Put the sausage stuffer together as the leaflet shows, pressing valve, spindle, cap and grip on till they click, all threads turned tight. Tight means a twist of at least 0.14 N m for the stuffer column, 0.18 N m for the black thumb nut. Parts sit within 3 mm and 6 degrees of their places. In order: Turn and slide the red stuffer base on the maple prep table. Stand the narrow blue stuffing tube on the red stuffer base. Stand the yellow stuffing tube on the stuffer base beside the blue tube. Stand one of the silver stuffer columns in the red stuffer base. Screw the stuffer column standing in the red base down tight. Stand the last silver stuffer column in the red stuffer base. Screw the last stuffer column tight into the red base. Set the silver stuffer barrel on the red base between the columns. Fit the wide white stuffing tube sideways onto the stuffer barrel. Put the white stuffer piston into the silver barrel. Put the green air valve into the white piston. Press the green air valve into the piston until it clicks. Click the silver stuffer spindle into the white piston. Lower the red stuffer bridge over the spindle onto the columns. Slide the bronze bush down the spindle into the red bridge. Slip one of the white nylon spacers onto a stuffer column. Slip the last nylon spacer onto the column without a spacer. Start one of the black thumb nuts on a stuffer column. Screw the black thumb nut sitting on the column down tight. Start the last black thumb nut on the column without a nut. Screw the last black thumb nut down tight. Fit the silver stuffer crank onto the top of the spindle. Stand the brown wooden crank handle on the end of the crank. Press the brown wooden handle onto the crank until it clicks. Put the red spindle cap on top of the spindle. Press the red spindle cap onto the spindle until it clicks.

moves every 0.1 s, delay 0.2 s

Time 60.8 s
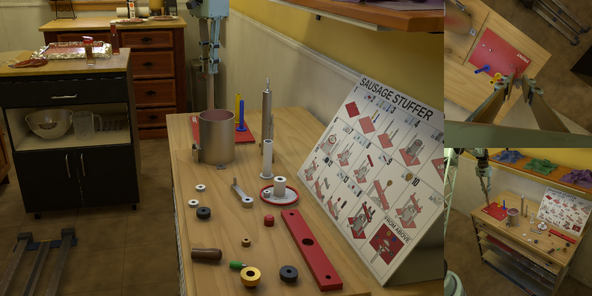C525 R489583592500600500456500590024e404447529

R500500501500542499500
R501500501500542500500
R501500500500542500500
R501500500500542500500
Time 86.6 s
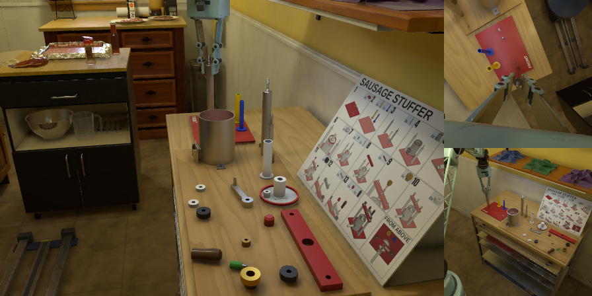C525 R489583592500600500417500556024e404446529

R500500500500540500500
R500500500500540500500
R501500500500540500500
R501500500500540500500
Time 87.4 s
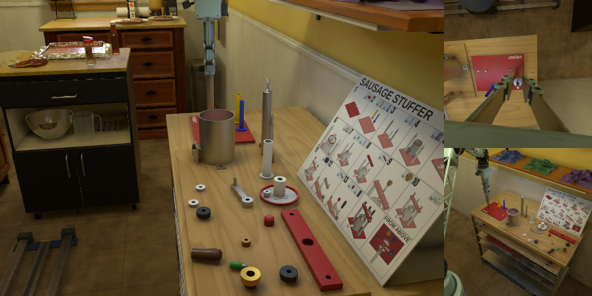C525 R489583592500600500519500598025e404447529

R500500500500541500500
R500500500500540500500
R500500500500541500500
R500500500500541500500
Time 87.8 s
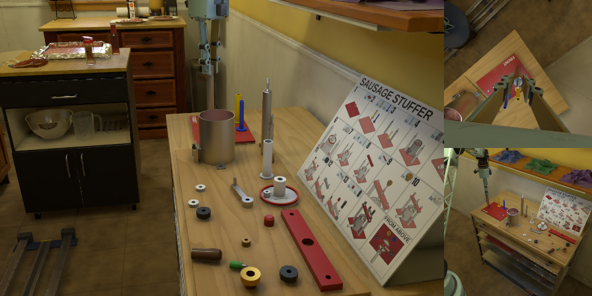C525 R489583592500600500576500566024e404447529

R500500500500541500500
R500501501500541500500
R500501500500540499500
R500501500500541499500
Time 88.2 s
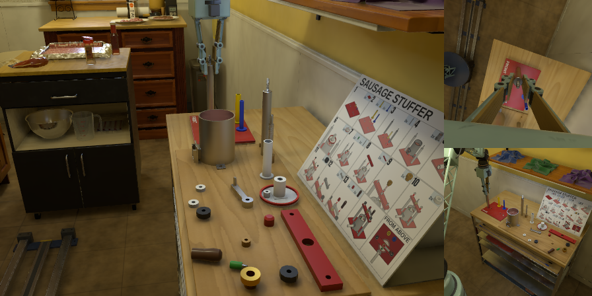C525 R489583592500600500599501513025e404447529

R500500500500540500500
R500500500500536500500
R500500500500530500500
R500500500500518500500
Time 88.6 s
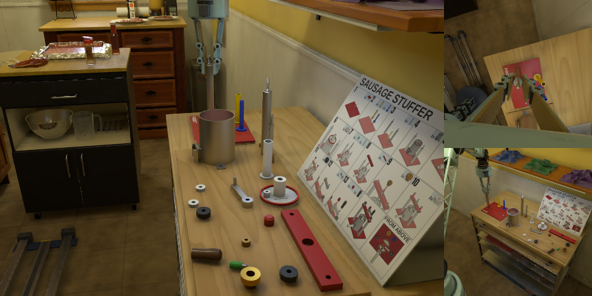C525 R489583592500600500591500459024e404447529

hold
hold
hold
R500500500500501500510
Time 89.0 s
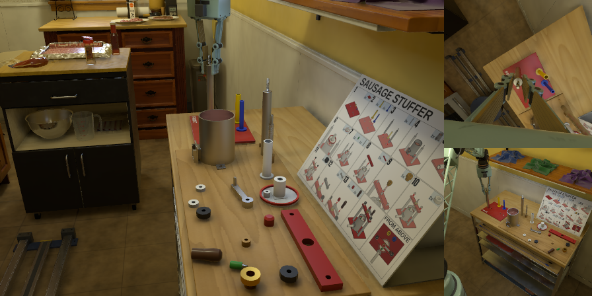C525 R489583592500600500587500451024e404447529

R500500500500501500509
hold
hold
hold
hold
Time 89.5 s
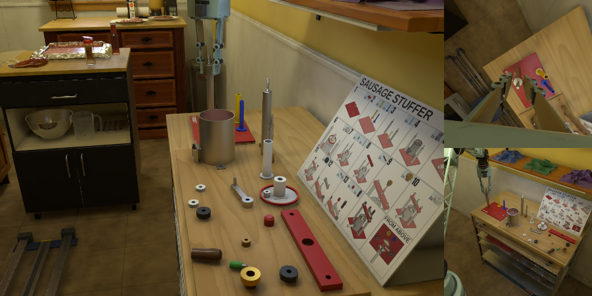C525 R489583592500600500587500450033e404447529

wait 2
R500500500500500500503
hold
R500496500
R500488500
R500476500
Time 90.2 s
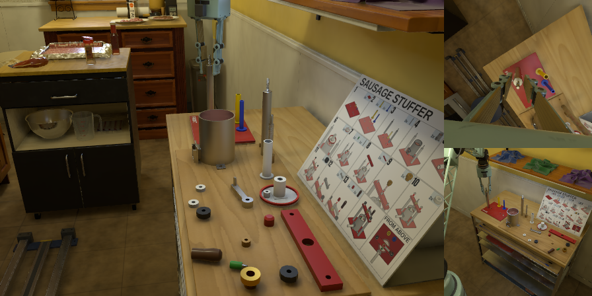C525 R489583592500600500587500450036e404447529

R500464500
R501457499500499500500
R501456497500497500500
R505463488500491499510
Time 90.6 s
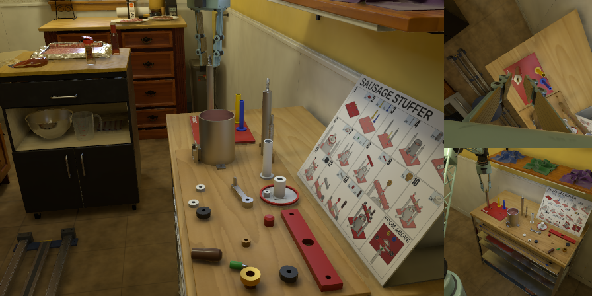C525 R489572592500600500587500450036e400442526

R511470474500482498500
R516480462500474497500
R518488456499469497500
R517493455498466496500
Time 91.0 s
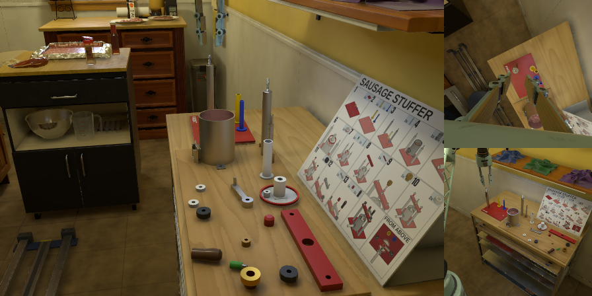C525 R492557584503600501595498468046e397435519

R517496458498465495500
R516498460497465495500
R516500461496466495500
R515501462496466495500
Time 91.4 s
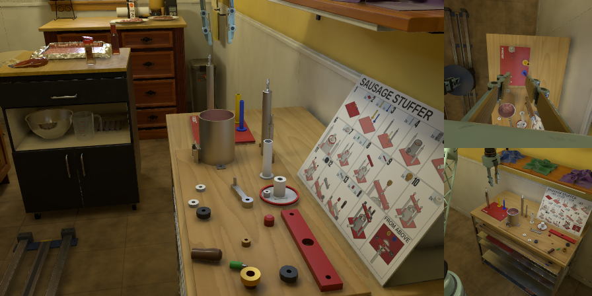C525 R500554564509600502597491524046e396429508

R514500463496465494500
R515499463495465494500
R515501463494466494500
R516502462494467494500
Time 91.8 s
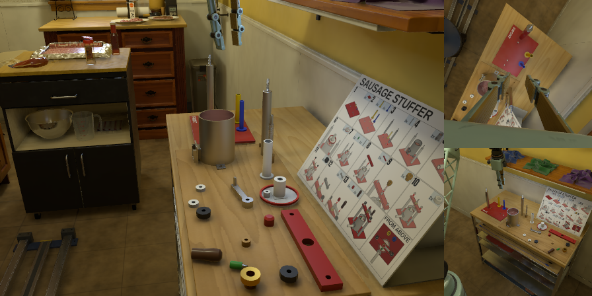C525 R505554549515599504575486564046e394425499

R515502461493467494500
R517504460493467494500
R518507459492468495500
R520510459492471495500
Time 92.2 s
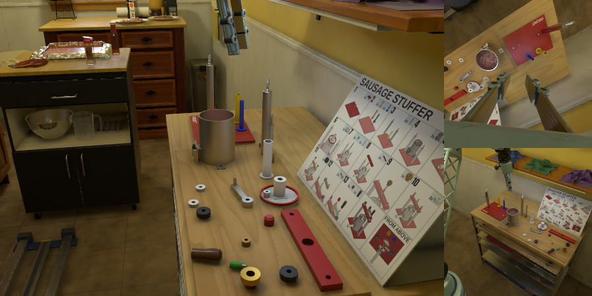C525 R512555533521598504534489593046e394423490

R520516463493474495500
R517519472495480496500
R511517484496488497500
R506514495497494498500
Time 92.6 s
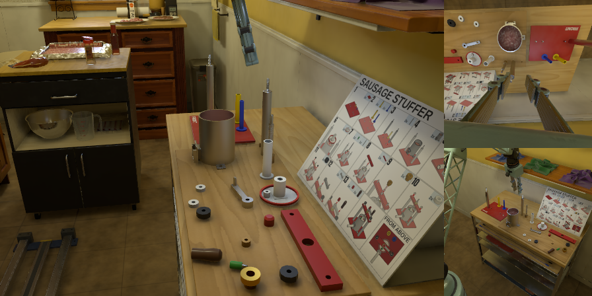C525 R520561516525597505492497600046e398424483

R503510500
R501505500
hold
hold
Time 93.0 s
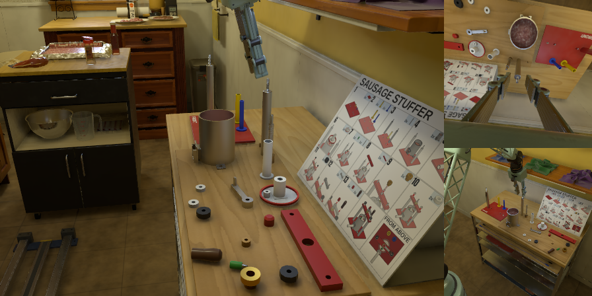C525 R522566514527596504484500599046e401426483

hold
R503509501
R506520501
R511535502
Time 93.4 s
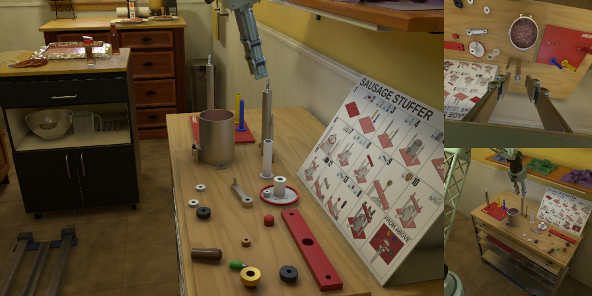C525 R522566514527596504484500599046e401426484

R512543502
R513545503
R512541502
R508529501501501498500
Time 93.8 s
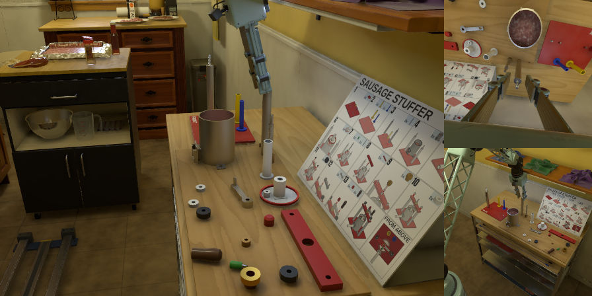C525 R527584515526596504484500599046e411435486

R504517500
R501506500
hold
hold
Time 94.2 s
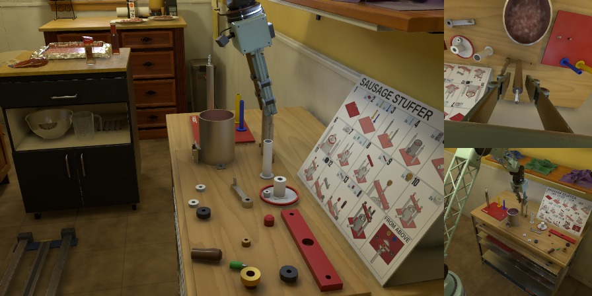C525 R530592515527596504485500599046e416439487

R500499500500500500460
R500500500500500500460
R500500500500500500460
R500500500500500500464
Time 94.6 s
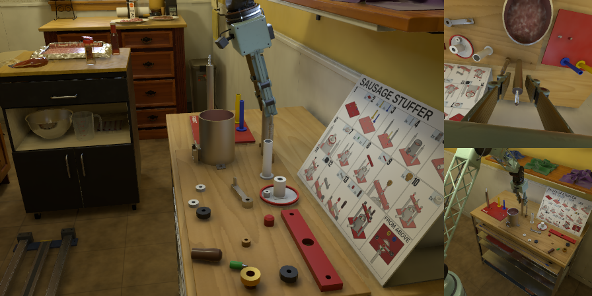C525 R530592515528596504485500599042e416439487

hold
hold
R500498500
R500493500
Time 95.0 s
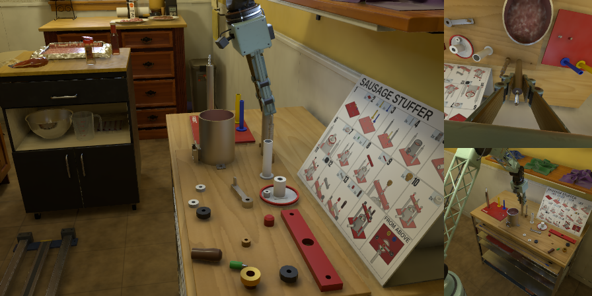C525 R530592515528596504485500599024e416439487

R500486501500499500500
R498477502500498499500
R494472505500497499500
R482472513500493499500
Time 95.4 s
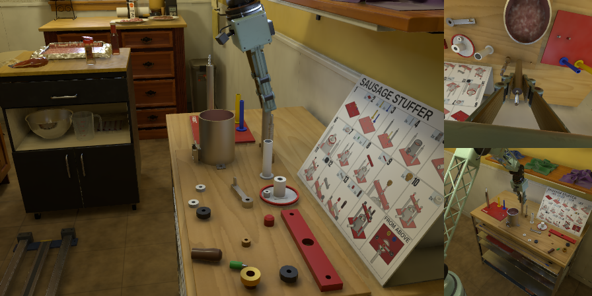C525 R529586516528596505483500599024e414437487

R472477522500488499500
R464484528500485499500
R460490531501483500500
R459496532501482501500
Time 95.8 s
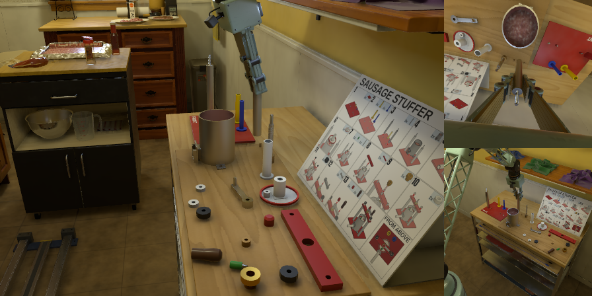C525 R517577525530595510466501594024e403428488

R459499532500482502500
R461505530499483503500
R465512527499485503500
R476518519500490503500
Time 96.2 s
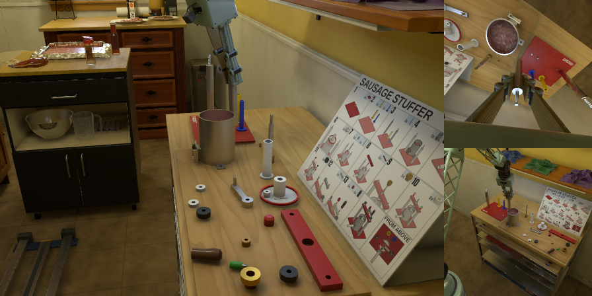C525 R502577537527595515446502584024e394423491

R487519511500494503500
R495515504
R498510501501499502500
R500505499
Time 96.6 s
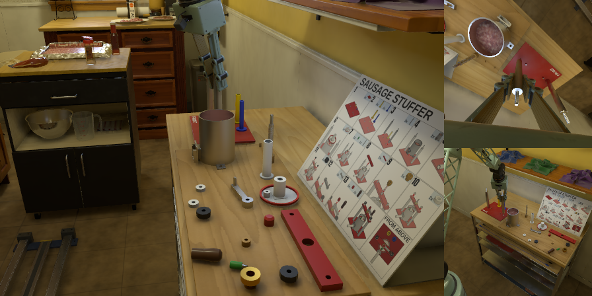C525 R495585543522596517437500578024e395425495

R500503499
R500502500
hold
hold
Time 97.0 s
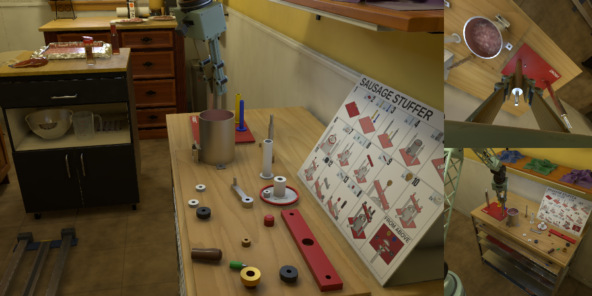C525 R495587543521596518437499578024e397426495

R500501500
R500502500499500499500
R500503500
R499503500
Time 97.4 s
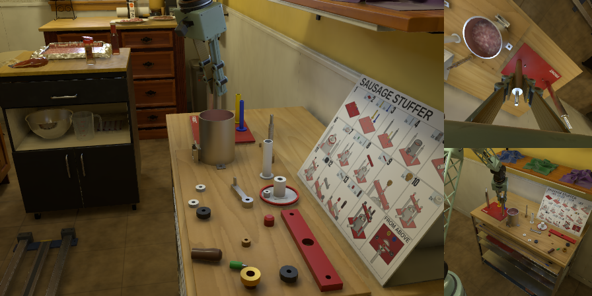C525 R495587543522596517437500578024e397426495

R500504500
R500506500
R500508500
hold
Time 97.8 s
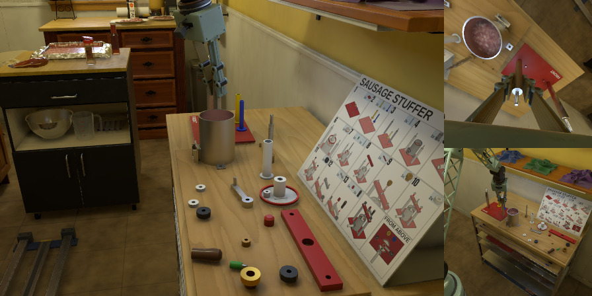C525 R495588543522596517437501578024e397426496

R500509501
hold
hold
hold
R500504499
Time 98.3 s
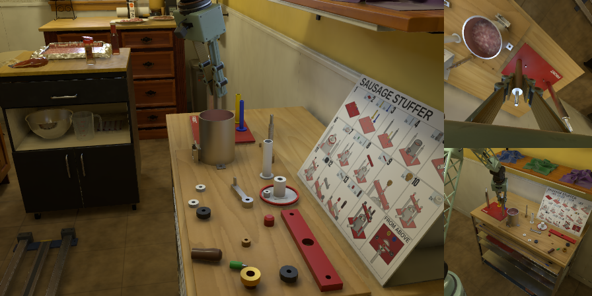C525 R495588543522596517437501578024e397426496

R500500498501500500500
R500499499
R500499501
R500500503
hold
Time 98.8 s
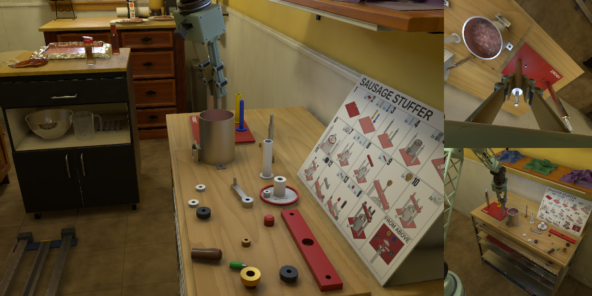C525 R495588543522596518437500578024e397426495

hold
R500499499
hold
R500500498
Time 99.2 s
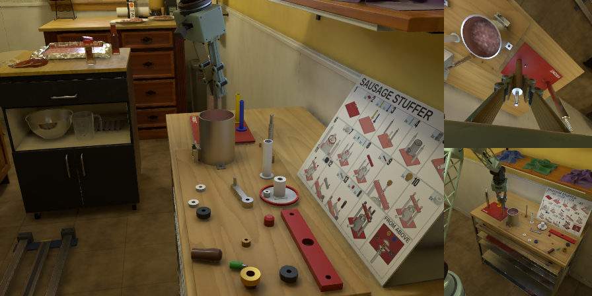C525 R495588543522596518437500578024e397426495

R500500499
R500501500
R500501501
R500502501
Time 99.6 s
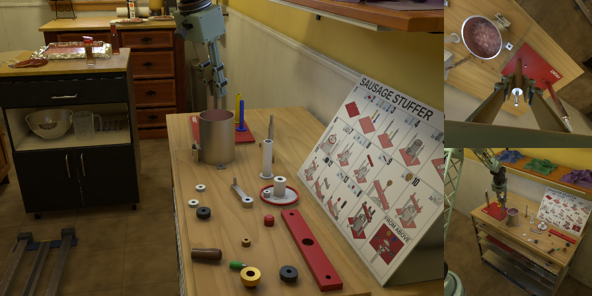C525 R495588543522596518437500578024e397426495

R500503500
R500505500
hold
hold
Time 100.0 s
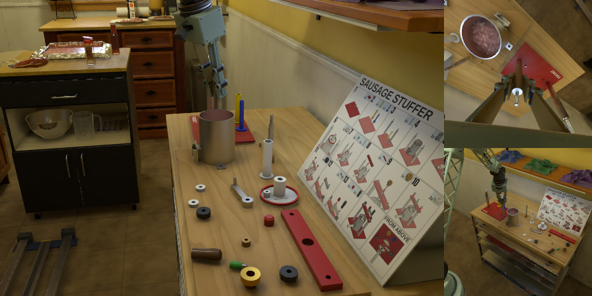C525 R496590543522596518437500578024e398427496

R500500500
hold
R500501500500500500514
hold
hold
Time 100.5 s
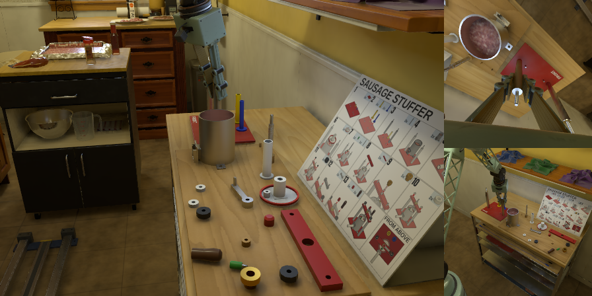C525 R495590543522596518437500578024e398427496

hold
R500500500499499500516
R500499500498495500500
R500498500497489499500
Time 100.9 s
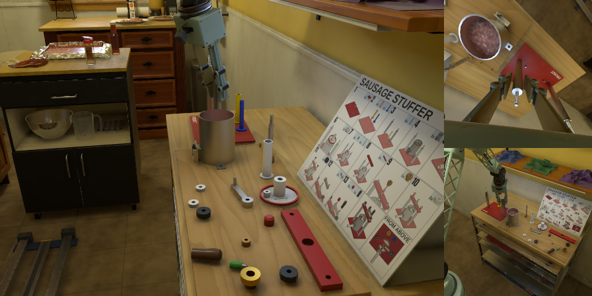C525 R495590543522596518437500578041e398427496

R500496500495480498500
R501496500492472497500
R501496500491467497500
R500497500490465498500
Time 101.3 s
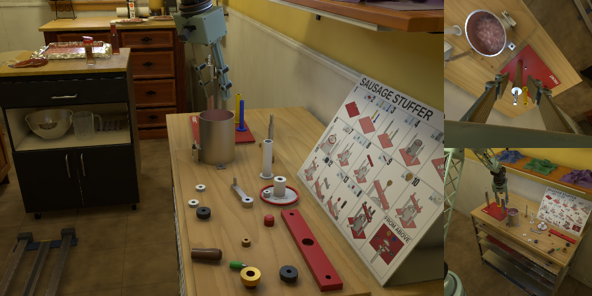C525 R496589543520597516418508557054e398427496

R500496500491464498500
R500497501491463498500
R500497500492463499500
R500496501492464499500
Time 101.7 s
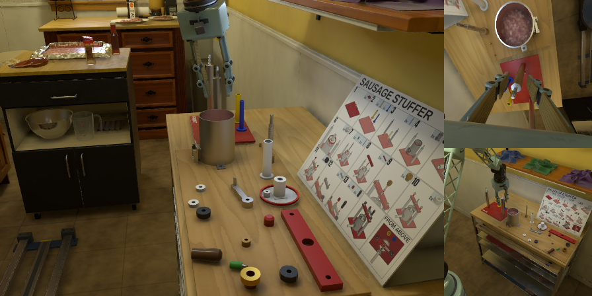C525 R496588543516598513402514513054e400428497

R501497500493464499500
R500497500493464500500
R500498500493464500500
R500497501494463500500
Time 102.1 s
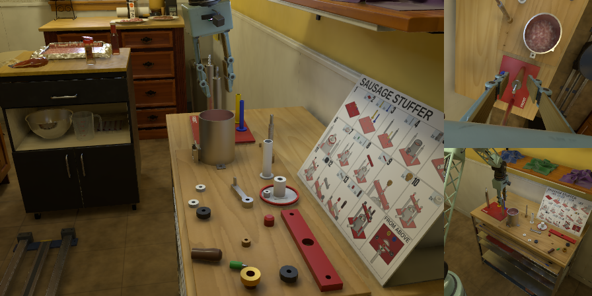C525 R496586543511599509410514458054e401430499

R500496500495463501500
R501497499495463501500
R500497500495463502500
R500496500496464502500
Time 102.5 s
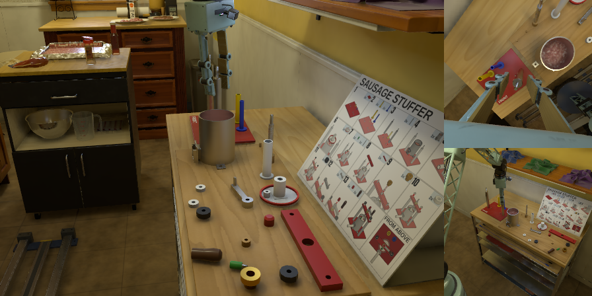C525 R496585543506600505446508416054e403432500

R501496500496465502500
R501497500497467502500
R500497501498476502500
R500498500499485501500
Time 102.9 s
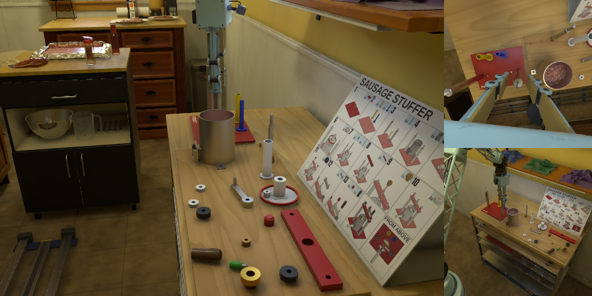C525 R496583543502600501496502400054e405434502

R500498500499493501500
hold
R500501500500500500500
hold
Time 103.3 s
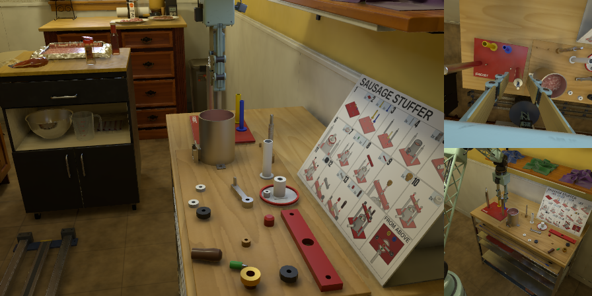C525 R496582543500600500516500401054e405434502

hold
R500500500500500500460
R500500500500500500460
R500500500500500500460
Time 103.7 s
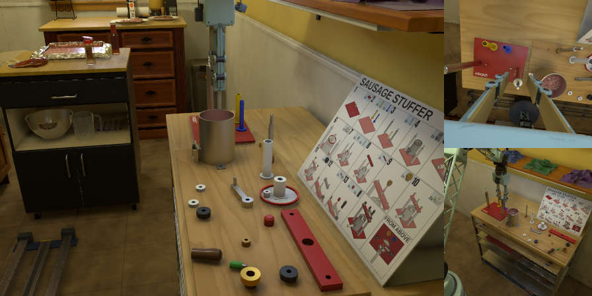C525 R496582543500600500516500401054e405434502

R500500500500500500460
R500500500500500500470
hold
R500500500500502500500
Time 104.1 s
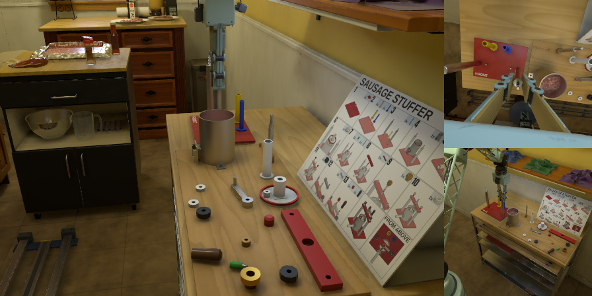C525 R496582543500600500516500401024e405434502

R500500500500512500500
R500500500500524500500
R500500500500534500500
R500500500500539500500
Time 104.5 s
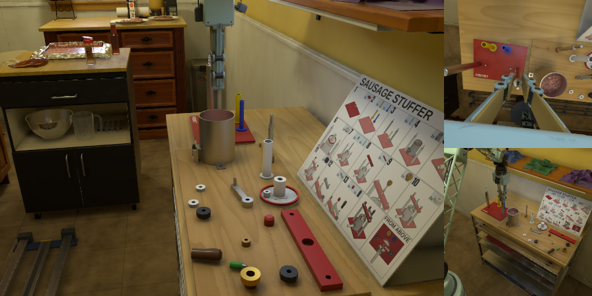C525 R496582543500600500504500400024e405434502

R500500500500541500500
R500500501500542500500
R500500501500542500500
R500500501500542500500
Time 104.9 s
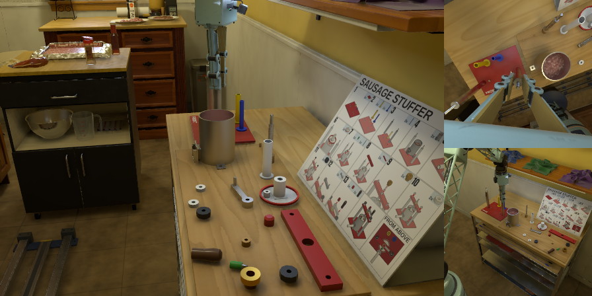C525 R496582543500600500449500414024e405434502

R500500501500542500500
R500500501500542500500
R500500501500542500500
R501500501500542500500
